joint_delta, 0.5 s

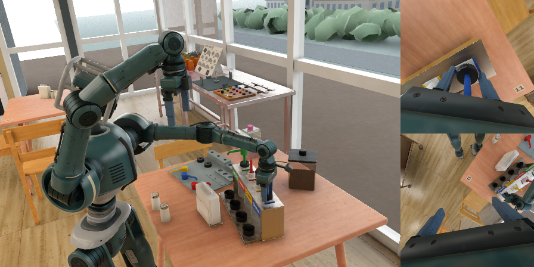R joints 155 7 -125 52 -27 115 -141, 406 -94 1466, 0 0 -100, 0 100 0, 110. L joints 82 24 -83 49 82 -89 -168, 618 230 1001, -1 0 -100, -23 -97 0, 54. Torso joints 482. Base. Camera 788 -996 1804, -31 87 -38, 95 30 -8

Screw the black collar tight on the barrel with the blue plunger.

R500499500496500502499500 L509502482501517506783500 T499 B500500500
